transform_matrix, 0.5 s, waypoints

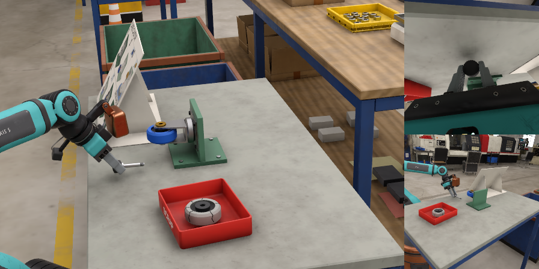R 282 110 34, 56 11 -82, -18 98 1, 31. Camera 102 -1444 763, 23 89 -39, 96 -28 -6
matrix: -0.807 -0.182 0.561 0.282 -0.142 0.983 0.114 0.110 -0.573 0.012 -0.820 0.034; gripper: 0.031

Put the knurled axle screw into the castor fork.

matrix: -0.741 0.342 0.578 0.310 0.562 0.787 0.255 0.125 -0.367 0.514 -0.775 0.118; gripper: 0.021
